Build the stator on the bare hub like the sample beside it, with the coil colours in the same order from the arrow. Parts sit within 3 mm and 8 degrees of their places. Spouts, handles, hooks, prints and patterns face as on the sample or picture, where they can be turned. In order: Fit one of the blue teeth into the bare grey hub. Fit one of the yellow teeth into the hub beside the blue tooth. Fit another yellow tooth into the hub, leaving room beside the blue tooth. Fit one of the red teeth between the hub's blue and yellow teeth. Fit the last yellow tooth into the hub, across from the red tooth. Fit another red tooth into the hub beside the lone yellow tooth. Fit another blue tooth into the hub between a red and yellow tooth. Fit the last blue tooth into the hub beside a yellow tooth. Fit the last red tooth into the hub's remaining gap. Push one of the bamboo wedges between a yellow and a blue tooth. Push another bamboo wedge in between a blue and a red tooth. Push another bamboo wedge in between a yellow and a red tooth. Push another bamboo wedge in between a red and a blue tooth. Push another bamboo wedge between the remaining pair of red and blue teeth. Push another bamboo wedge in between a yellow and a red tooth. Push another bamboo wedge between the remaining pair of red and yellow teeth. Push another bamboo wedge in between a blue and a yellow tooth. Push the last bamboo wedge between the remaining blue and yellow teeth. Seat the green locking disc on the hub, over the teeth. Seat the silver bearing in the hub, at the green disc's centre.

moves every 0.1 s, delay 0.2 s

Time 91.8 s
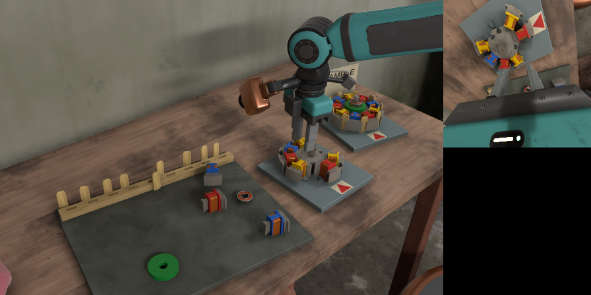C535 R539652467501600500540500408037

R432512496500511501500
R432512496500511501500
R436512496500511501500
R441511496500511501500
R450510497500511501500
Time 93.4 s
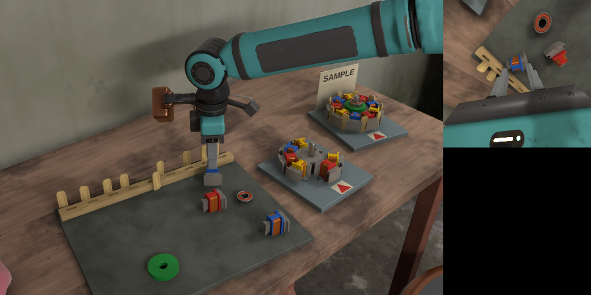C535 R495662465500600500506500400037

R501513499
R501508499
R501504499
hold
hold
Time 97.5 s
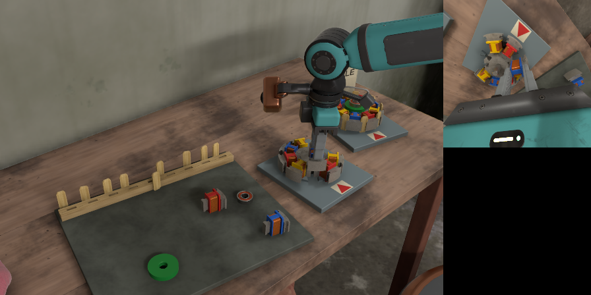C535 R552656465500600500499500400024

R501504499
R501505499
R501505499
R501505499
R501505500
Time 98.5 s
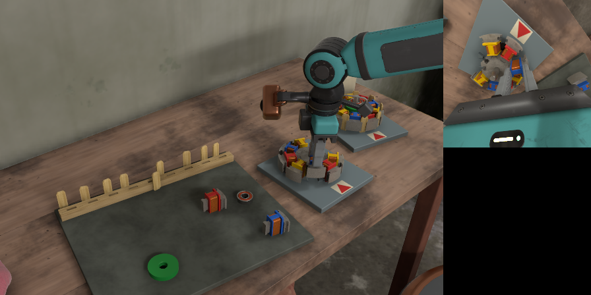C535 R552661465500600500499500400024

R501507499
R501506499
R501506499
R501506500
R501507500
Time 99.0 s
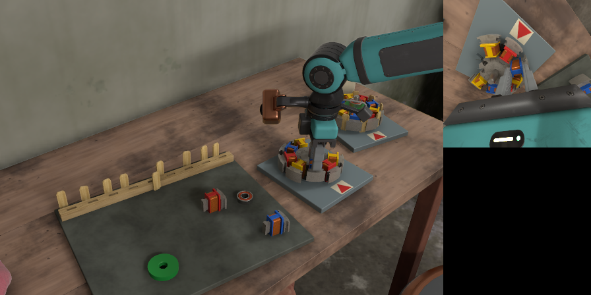C535 R552664465500600500499500400024

R501507500
R501507499
R501506499
hold
hold
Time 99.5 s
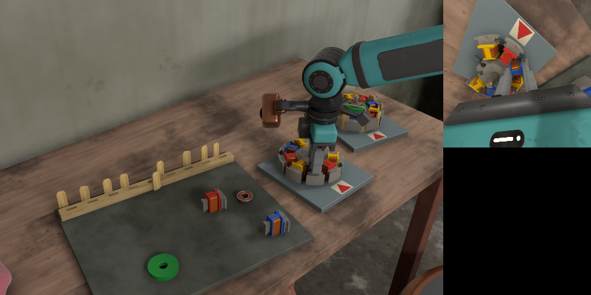C535 R552666465500600500499500400024

hold
R501502499
R501500499500500500513
R501499499
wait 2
R501497500
R501494500500501500500
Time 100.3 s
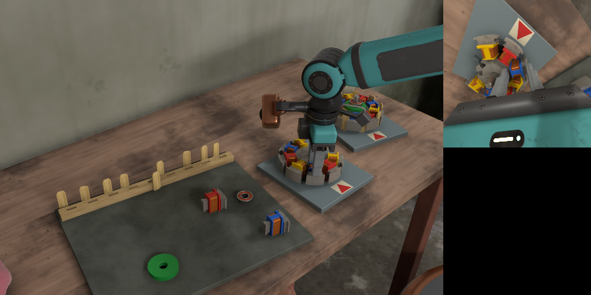C535 R552666465500600500499500400037

R500488499500503500500
R498478496500510500500
R496471491500516500500
R490469482500521500500
R484472473500523500500
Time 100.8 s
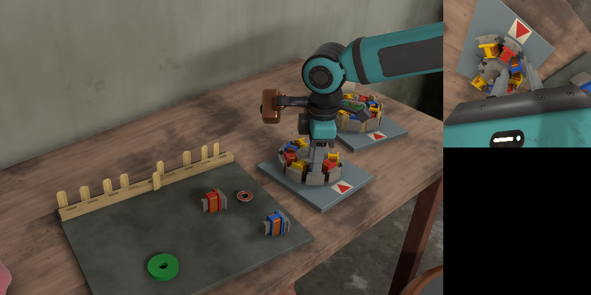C535 R551661464500600500491500400037

R479481464500524500500
R476490459500524501500
R475498457500524500500
R474504456500523500500
R473507456500523500500
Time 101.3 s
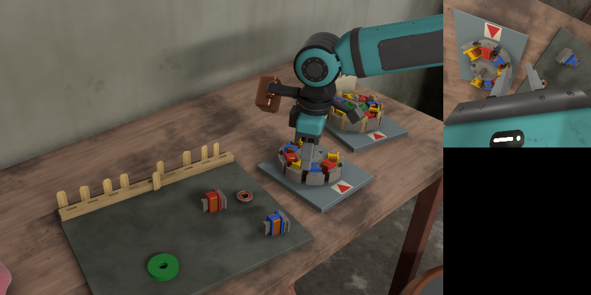C535 R543655451500600500460500408037

R473510456500524501500
R474511457500524501500
R475511458499524501500
R478510462499524500500
R481509467499524500500
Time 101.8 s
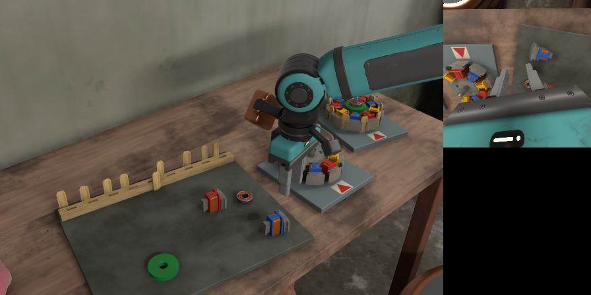C535 R532658435500600501433500426037

R486506475500524500500
R490504483500522500500
R495502490500516500500
hold
hold
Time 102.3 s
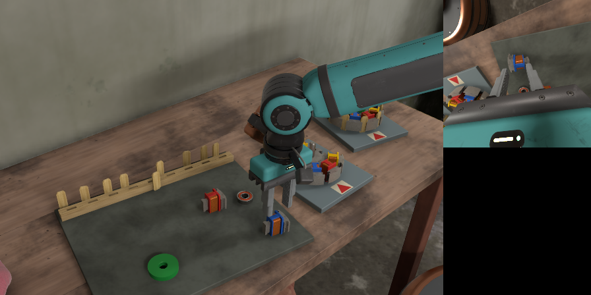C535 R526661425500600500413501450037

hold
hold
R500504500
R500510500
R501513500
R501513500
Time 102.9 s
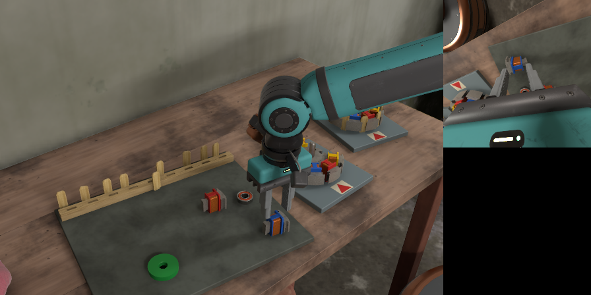C535 R526663425500600500412500452037

R502508500
R501504500
R501501500500501501500
hold
R501499500500500500463
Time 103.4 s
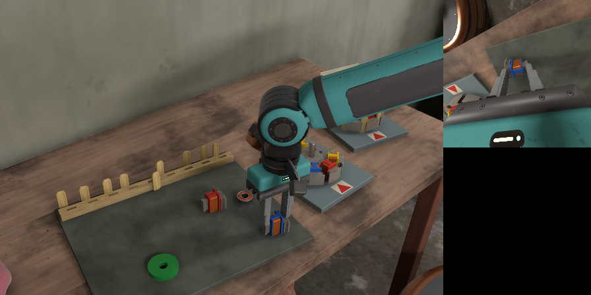C535 R526666425500600500412500453037

R501499499500500500500
hold
hold
hold
hold
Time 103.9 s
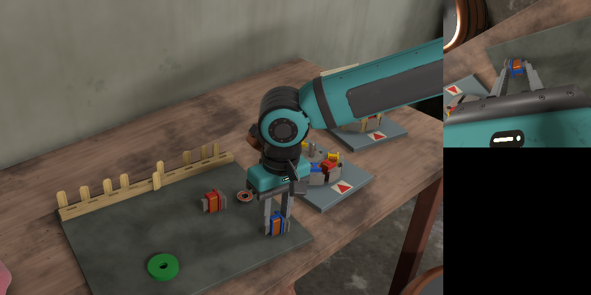C535 R526667425500600500412500453024

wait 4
R501496501
R502492501
R505484506
R510475514
R516468525500499500500
R523464537
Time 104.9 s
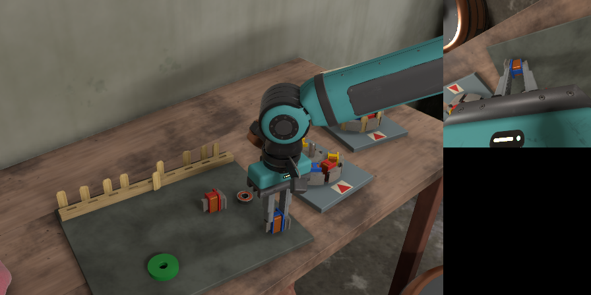C535 R527664426500600500412500453024

R529465546
R533467551
R535470554
R536473556
R536474557501499500500
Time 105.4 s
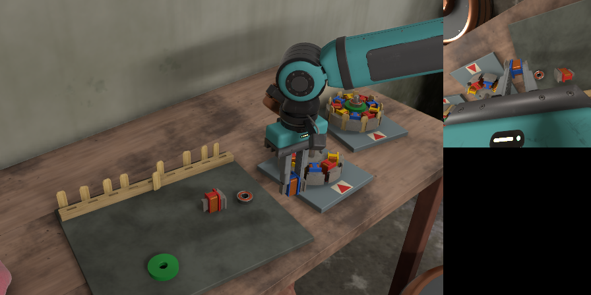C535 R538651443500600499412500452024

R537476557
R537477557
R537479557
R535486555
R533495551
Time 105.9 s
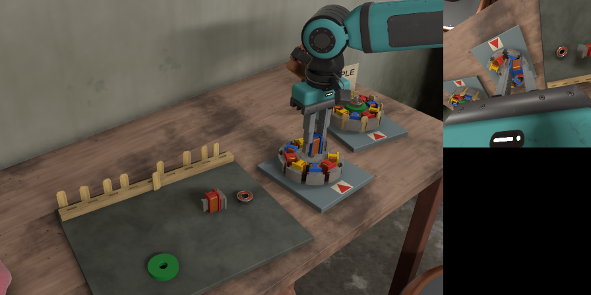C535 R552642466500600500413499451024

R528508543
R522522534500499500500
R515532523
R509536513
R505532506
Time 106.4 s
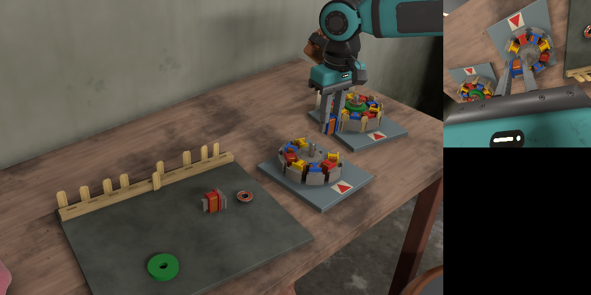C535 R562646482500600499413499451024

R503523502
R502513500501500500500
hold
R501501499
hold
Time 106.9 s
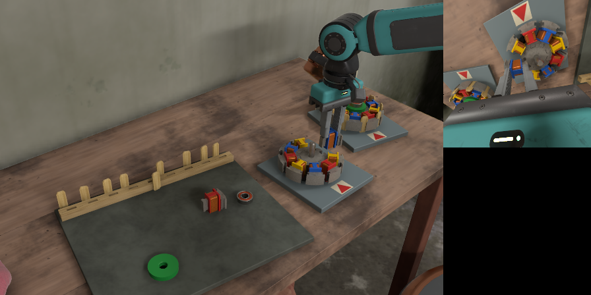C535 R563656484500600500413500451024

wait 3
R502499500
R502501499
R502503499
R501504499
R501505500
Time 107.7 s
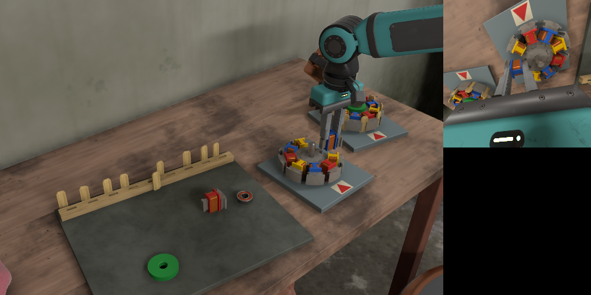C535 R563657484500600500413500451024

R501505500
R501505500
R501505499
R501506499
R501506499
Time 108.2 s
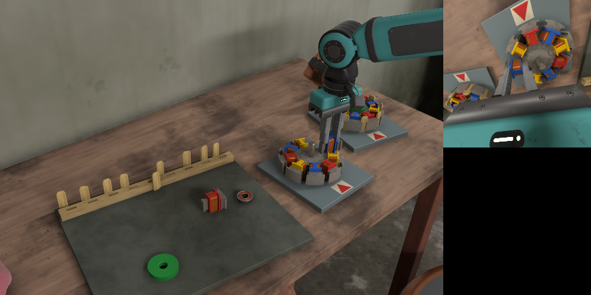C535 R563660484500600500413500451024

R501506500
R501506500
R501507500
R501508500
R501508500
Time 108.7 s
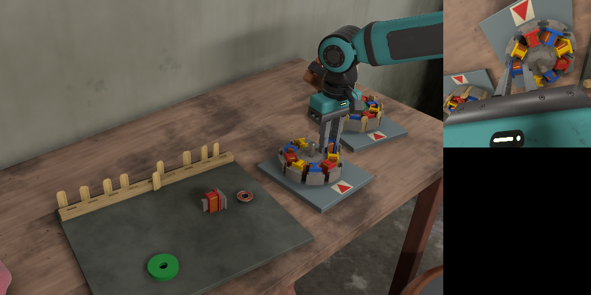C535 R563662484500600500413500451024

R501507500
R501507500
R501507500
R501508500
R501507499
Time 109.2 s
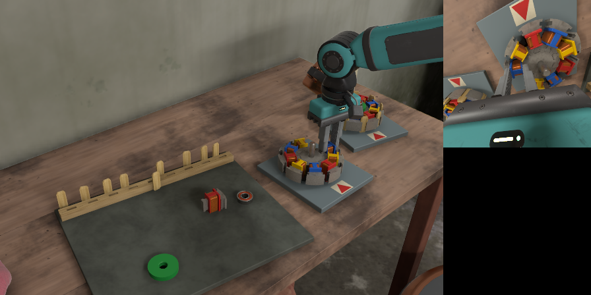C535 R563666484500600500413500451024

hold
hold
R501506500
hold
hold
R501502500
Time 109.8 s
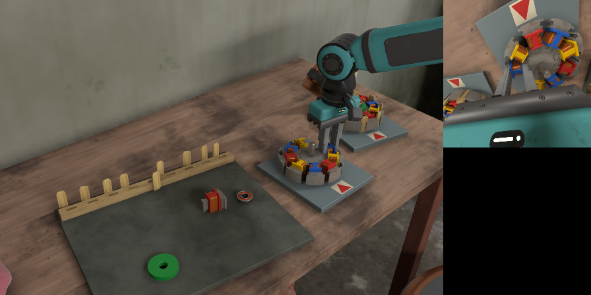C535 R563666484500600500413500451024

R501500500500500500513
R501499500
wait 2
R501497499
R501493499
R501486499
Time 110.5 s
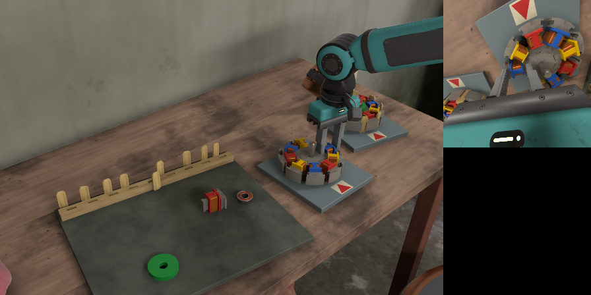C535 R563666484500600500413500451037

R500474499
R497463497
R490457492
R480457486
R466465478
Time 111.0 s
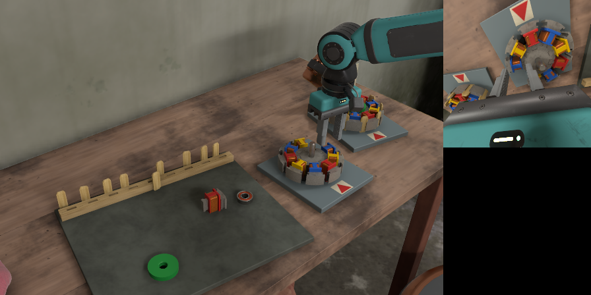C535 R562657483500600500413500451037

R455475470
R446488465
R442498462
R440506461
R440511460
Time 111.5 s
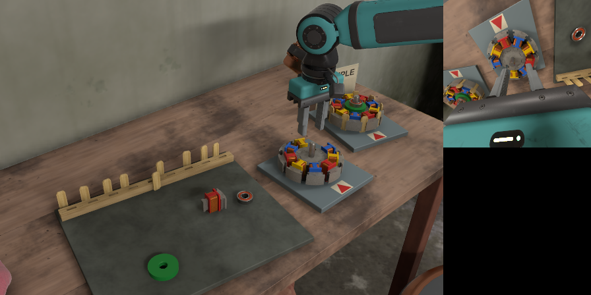C535 R545648473501600501413501451037

R440515461
R440517461
R440518461
R441518461
R443517463
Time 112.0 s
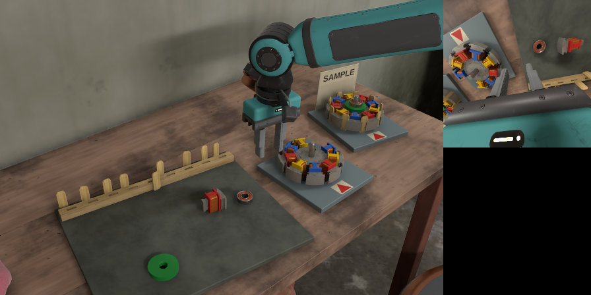C535 R521653458501600500413501451037

R447517465499501501500
R454514470
R462511475
R473508482
R482505487500500501500
